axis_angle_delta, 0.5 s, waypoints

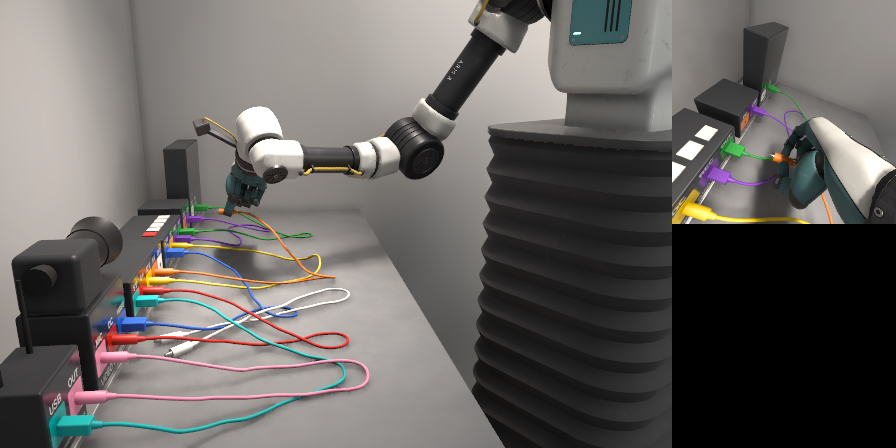R 411 -551 858, 28 -19 -94, -55 -83 0, 0, tips 17 35 106, 19 55 108, 7 45 62, -10 44 55, -22 42 51. Base. Camera 856 438 1132, -57 -78 -26, -81 59 0

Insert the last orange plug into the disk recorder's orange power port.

position: -0.1 0.0 0.1; rotation: -0.98 0.14 0.11 0.1; gripper: 0.0; thumb: 0.2 1.4 -0.8; index: 0.2 -1.5 -1.0; middle: 0.0 0.0 0.0; ring: 0.0 0.0 0.0; little: 0.0 0.0 0.0
base: -2.5 -5.5 0.0
